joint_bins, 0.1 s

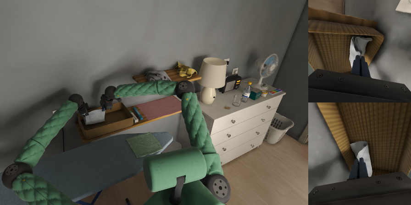R joints 125 18 -127 81 -66 47 140, 979 -11 131, 44 21 -87, -89 0 -45, 3. L joints 95 35 -79 83 85 -72 -44, 979 111 132, 42 -32 -85, 90 1 45, 3. Torso joints 505. Base. Camera -255 310 975, 72 -45 -53, -50 -86 4

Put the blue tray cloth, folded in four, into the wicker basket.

126 129 129 129 132 132 127 0 126 128 129 129 132 125 127 0 128 128 128 128
